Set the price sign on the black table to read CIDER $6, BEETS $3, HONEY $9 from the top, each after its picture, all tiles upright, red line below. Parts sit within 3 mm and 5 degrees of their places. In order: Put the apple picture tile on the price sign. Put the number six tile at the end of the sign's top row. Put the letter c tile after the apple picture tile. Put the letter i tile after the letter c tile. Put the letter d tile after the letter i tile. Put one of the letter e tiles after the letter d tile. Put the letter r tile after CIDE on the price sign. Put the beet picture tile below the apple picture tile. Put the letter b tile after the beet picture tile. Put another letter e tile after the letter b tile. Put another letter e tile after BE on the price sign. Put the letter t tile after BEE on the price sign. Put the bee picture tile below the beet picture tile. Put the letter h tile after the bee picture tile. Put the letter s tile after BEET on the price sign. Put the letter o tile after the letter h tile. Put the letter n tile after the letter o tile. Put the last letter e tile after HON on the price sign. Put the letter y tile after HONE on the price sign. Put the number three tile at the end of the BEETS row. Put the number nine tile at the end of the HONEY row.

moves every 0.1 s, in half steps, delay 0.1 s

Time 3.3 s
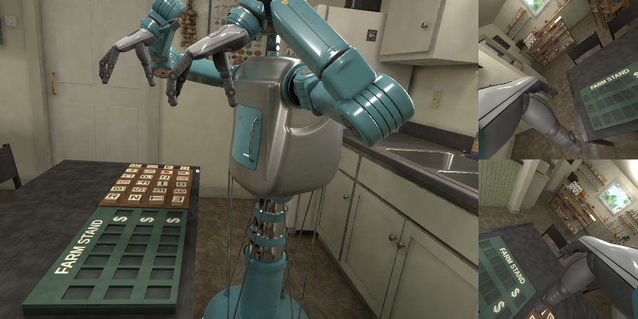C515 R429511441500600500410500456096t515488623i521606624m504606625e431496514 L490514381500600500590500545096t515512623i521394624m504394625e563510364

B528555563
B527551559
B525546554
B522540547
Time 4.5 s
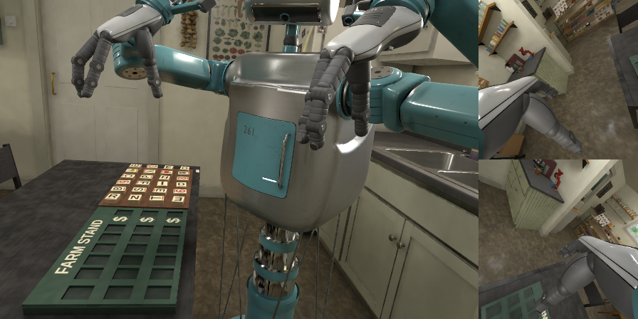C515 R454511372500600500427500432096t515488623i521606624m504606625e435496442 L530513331500600500573500568096t515512623i521394624m504394625e604510336

hold
hold
R500502500
R502506499499500496500
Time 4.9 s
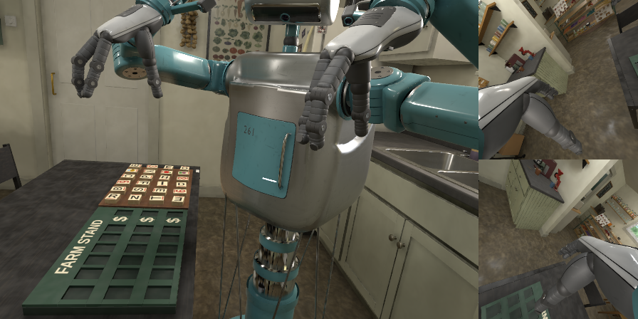C515 R454511371500600500427500432096t515488623i521606624m504606625e435496441 L530514331500600500573500569096t515512623i521394624m504394625e604510336

R507510498498498491500
R509514498497498489500e495526503
R509518498496498486500e499536498
R511522497494498484500e495542503
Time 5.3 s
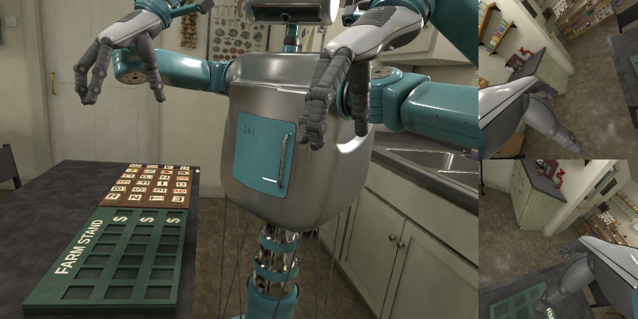C515 R456514371508600498428504431096t515488623i521606624m504606625e434501441 L530514331500600500573500569096t515512623i521394624m504394625e604510336

R512526495491498479500e498548501
R511530497491500474500e496556505
R513532497491502473500e498560508
R513532499490502470500e501566511
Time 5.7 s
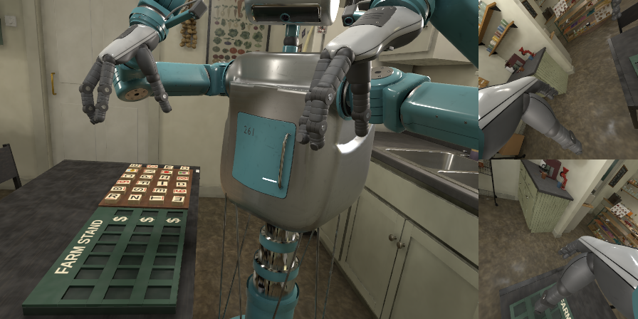C515 R460520370525596491430512430096t515488623i521606624m504606625e433512442 L530514331500600500573500569096t515512623i521394624m504394625e604510336

R510534501488504468500e504574514
R503536503489506466500e507580519
R498536506488510461500e512584524
R495538509486514461500e517586530
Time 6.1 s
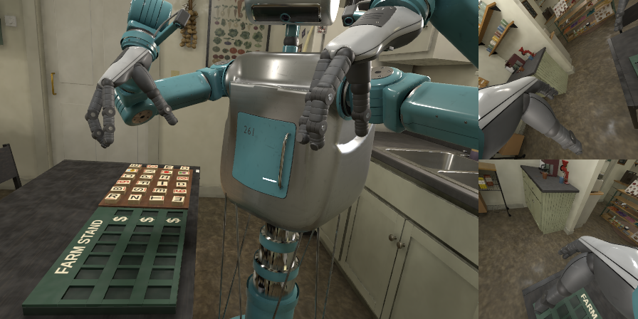C515 R462527370548585481431524431096t515488623i521606624m504606625e435529446 L530514331500600500573500569096t515512623i521394624m504394625e604510336

R490540512486516461500e521590535
R483544516487520459500e526590541
R475548522489524457500e533590547
R467552530491528460500e539588553
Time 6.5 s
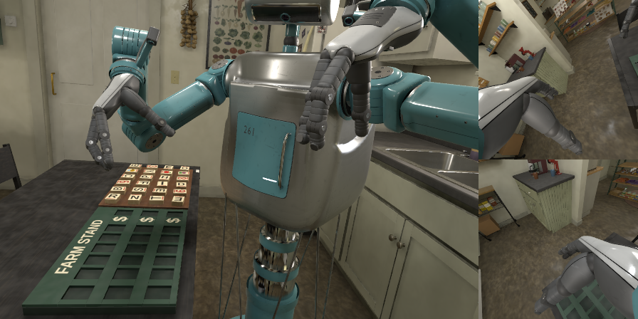C515 R459535373568565465431539439096t515488623i521606624m504606625e440548455 L530514331500600500573500569096t515512623i521394624m504394625e604510336

R461558537491532460500e545584561
R454564545492534462500e551580569
R449570554495538465500e558574575
R447576564497542466500e563568578
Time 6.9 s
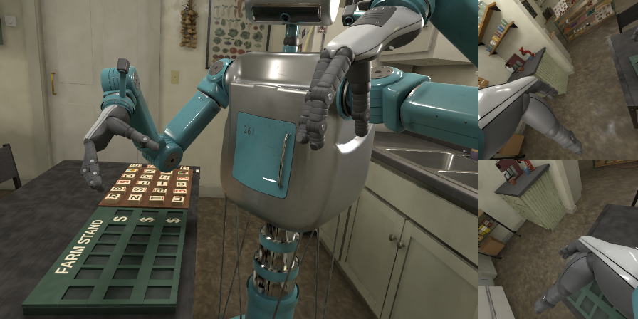C515 R449548382571542443430555454096t515488623i521606624m504606625e451566469 L530514331500600500573500569096t515512623i521394624m504394625e604510336

R445582576500544469500e568560584
R446586589504546472500e571550589
R451586600507546477500e574538592
R454586612510548480500
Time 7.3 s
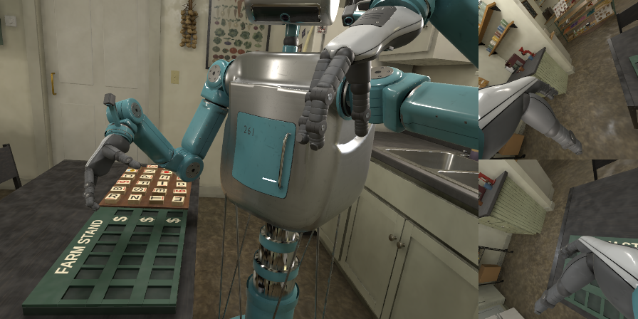C515 R437565399555529422432570478096t515488623i521606624m504606625e467577488 L530514331500600500573500569096t515512623i521394624m504394625e604510336

R459582622511546484500
R465578629514546487500
R472570635517544490500
R479562642520542495500e573486587
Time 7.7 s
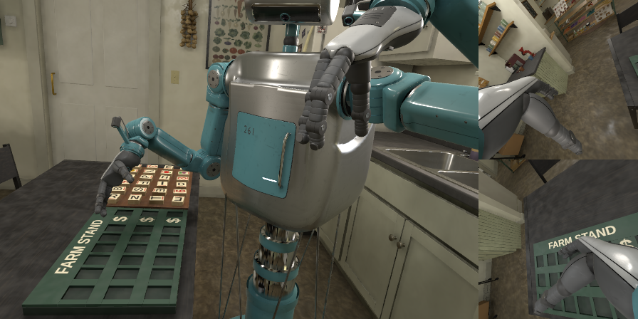C515 R429582427529533410437577508096t515488623i521606624m504606625e484578508 L530514331500600500573500569096t515512623i521394624m504394625e604510336

R481556648525540499500e569478588
R475558668533538501500e561468586
R464568702548536501500e550460581
R455572731560534500500e534458572
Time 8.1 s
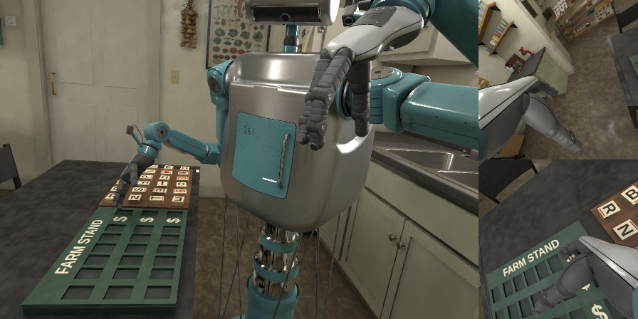C515 R422596464504555416444571544096t515488623i521606624m504606625e497572526 L530514331500600500573500569096t515512623i521394624m504394625e604510336

R460562742565532498500e520462562
R472542739564528493500e510466553
R487522729559526490500e506466545
R500506714553526488500m498509499e505466541
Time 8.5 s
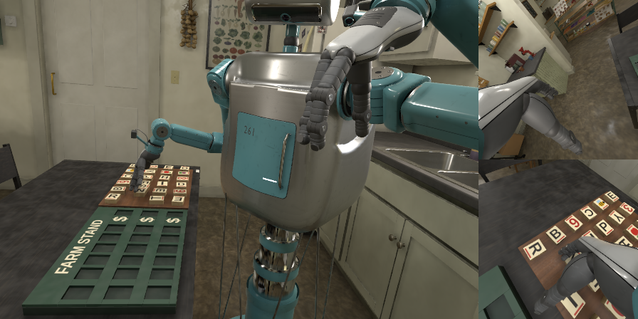C515 R416605516492586449459543580096t515488623i521606624m505600626e500564539 L530514331500600500573500569096t515512623i521394624m504394625e604510336

R509492694547524488500m498509499e504468537
R517478673543522489500e503470532
R525470653539522488500m501500500e504470530
R529466631534520489500m501498500e503470528
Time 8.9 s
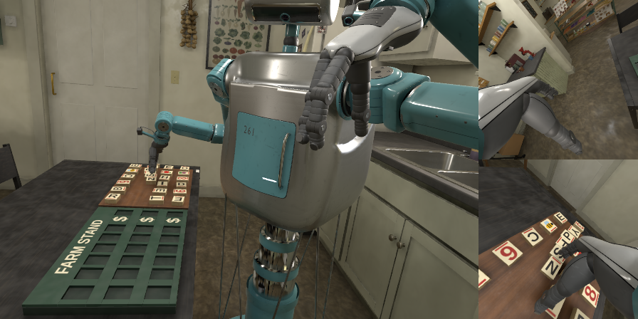C515 R419601555493598480477518596096t515488623i521606624m504608625e502557546 L530514331500600500573500569096t515512623i521394624m504394625e604510336

R531466611529518487500e502474523
R529470589524516490500e501478519
R521474564517512492500
R515482542512508495500
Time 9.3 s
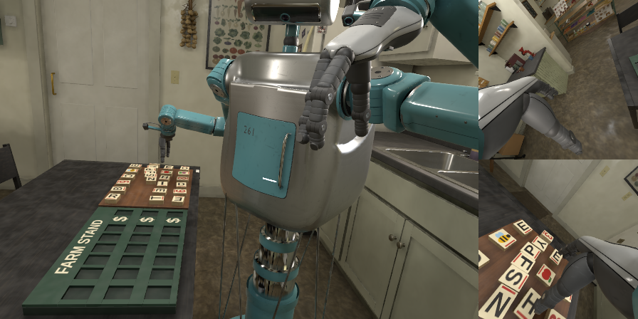C515 R426595575499600497489503599096t515488623i521606624m504607625e502552551 L530514331500600500573500569096t515512623i521394624m504394625e604510336

R509492521507504498500
hold
hold
hold
R499508498t500504501i500495501m500494500
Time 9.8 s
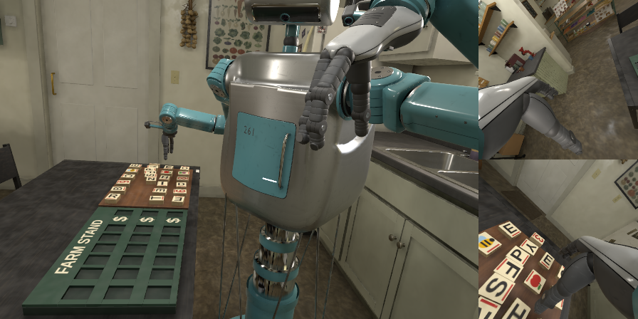C515 R427594578500600500491500600096t515488623i521606624m504607625e503551551 L530514331500600500573500569096t515512623i521394624m504394625e604510336

R501516498t500510501i500490501m500489500
R500520500t500512501i500487500m500487500
R500522500t500513500i500488500m500487500
R500522500t500512500i500488500m500487500
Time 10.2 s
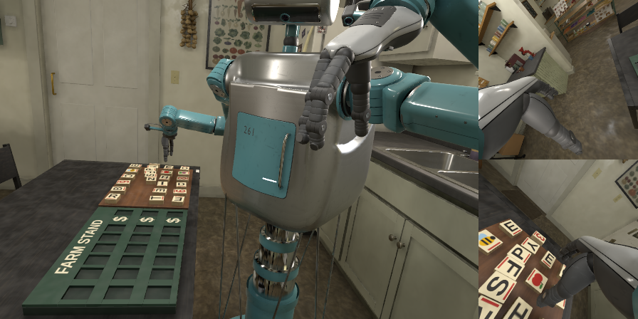C515 R427597578500600500491500600079t515499624i521593625m504594625e503552550 L530514331500600500573500569096t515512623i521394624m504394625e604510336

R500524500t500512500i500488500m500488500
R500528500t500505500i500496500m500499500
R500528500t501517499i500490500m500496500
R500526500t500503500i500498500
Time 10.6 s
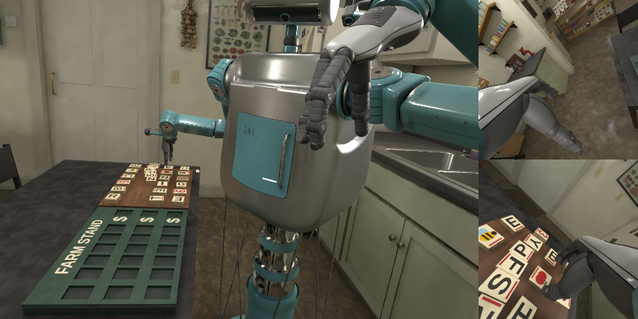C515 R427603578500600500491500600056t515511624i521581625m504584625e503554549 L530514331500600500573500569096t515512623i521394624m504394625e604510336

R498524499t500507500i500494500m500495500
R500520500t499496500i500502500m500498500
R500516500e500500500
R500514500
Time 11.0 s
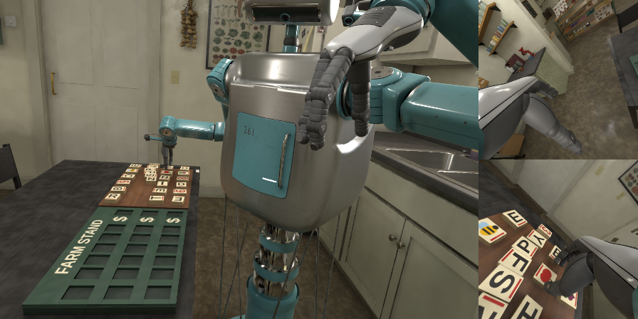C515 R427607578500600500491500600046t515517624i521577625m505579625e502555548 L530514331500600500573500569096t515512623i521394624m504394625e604510336

R500514500
hold
hold
R500500500
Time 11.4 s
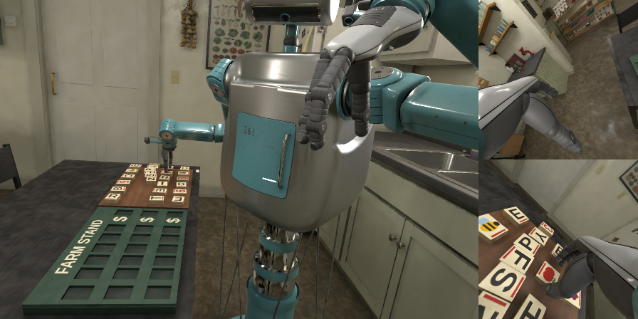C515 R426610578500600500491500600050t515514624i521579625m505579625e502555547 L530514331500600500573500569096t515512623i521394624m504394625e604510336

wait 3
R500508500
R499518502
R499522502500502500500
R502520501t500503500i500497500m500498500
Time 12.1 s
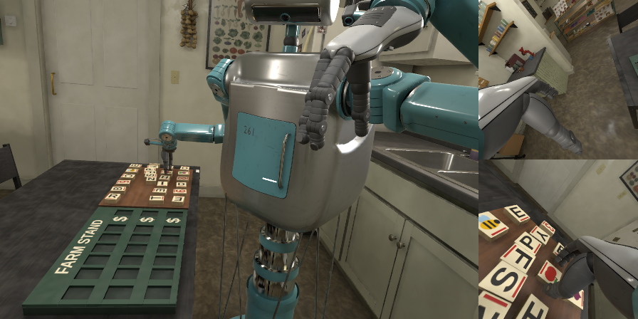C515 R426612578500600500491500600050t515514624i521579625m505579625e502556547 L530514331500600500573500569096t515512623i521394624m504394625e604510336

R500514500t500505500i500495500m500495500
R500510500t500505500i500495500
Rt500504500i500495500m500495500
R500500500t500504500m500496500
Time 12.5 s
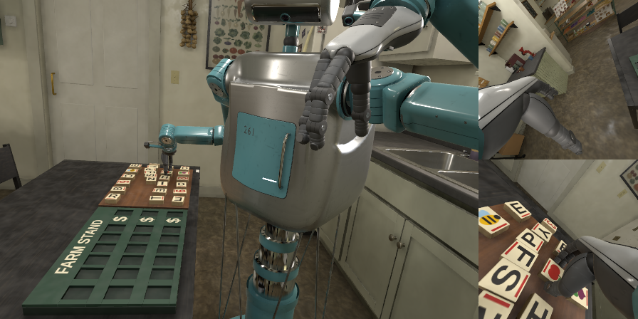C515 R426615578500600500492500600039t515519624i521573625m505574625e502557546 L530514331500600500573500569096t515512623i521394624m504394625e604510336

R500488500t500504500i500496500m500499500
R501474498500498500500t501517497i500489498m500496499
R499464483500492500500t502527492i499483495m500492497
R496460463500484500500t502523494i499485496m500493498
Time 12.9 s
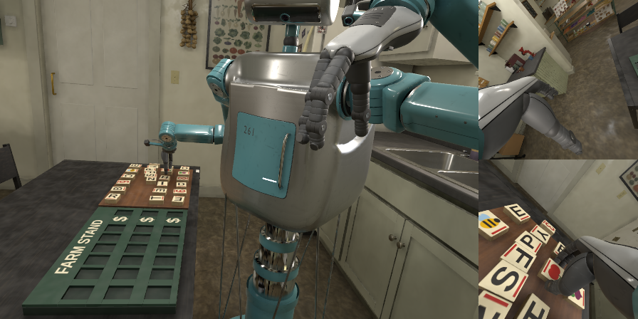C515 R426610577500600500489500599035t515522624i521571626m505573625e503556547 L530514331500600500573500569096t515512623i521394624m504394625e604510336

R492460433500470500500t502517496i499488497m500495499e518482511
R489464406500458500500t502514497i500490498m500496499
R487474384498448499500t501511497i500492498m500497499
R487482371498444499500t501509498i500493498
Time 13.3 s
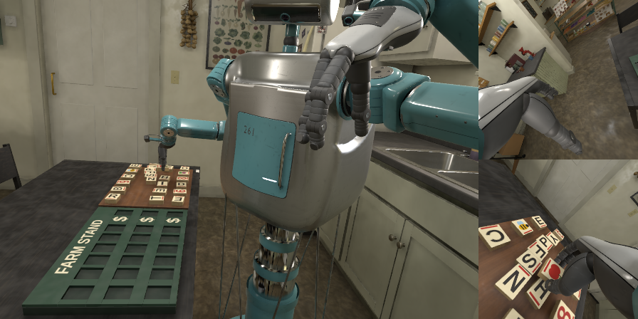C515 R424603558500600500461500592035t515522624i521572625m504573625e507553548 L530514331500600500573500569096t515512623i521394624m504394625e604510336

R488490368500440500500t501508498i500494498m500498499e498492506
R488496366500440500500t501510498e487492511
R488498366498440499500t501512498i500492499m500497500e474496509
R491500364498440499500t502516497i500489498m500495499e465502507
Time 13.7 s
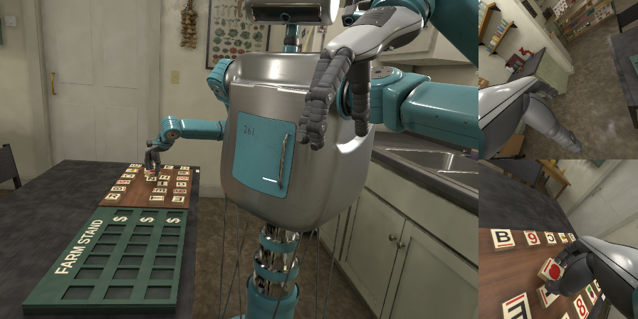C515 R422601530500600501426499567036t515522624i521572625m504573625e504552550 L530514331500600500573500569096t515512623i521394624m504394625e604510336

R493500365498438499500t502517496
R493500365498438499500t501518496i499487497m500493498
R494500365498438499500t501516497
R495500363498438499500t501515497i499488498m500494499e422514488
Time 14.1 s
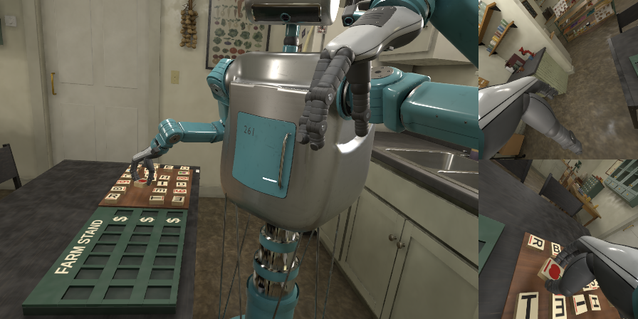C515 R420601501500600501404500528035t515522624i521571625m504572625e493555549 L530514331500600500573500569096t515512623i521394624m504394625e604510336

R497500364498440499500t501515497i500489498m500495499e414516482
R499500365498440499500t501514497i500491498m500496499
R501500365498438499500t501512498i500492498
R501500365498438499500t501511498i500493498m500497499
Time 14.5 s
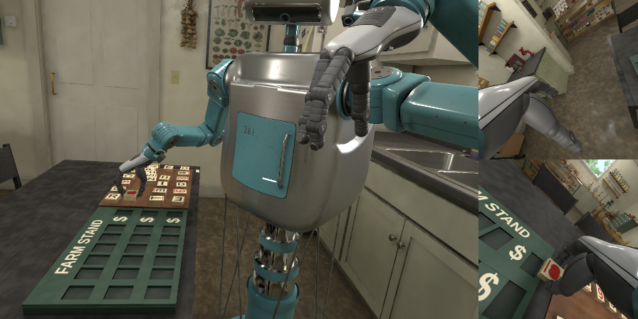C515 R420601472500600500401500483035t515521624i521571625m504572625e475559543 L530514331500600500573500569096t515512623i521394624m504394625e604510336

R503500366498438499500t501510498
R503500364498438499500i499494499
R503500364498438499500t501511498i499493499
R506500362498438499500t501512498i499492499
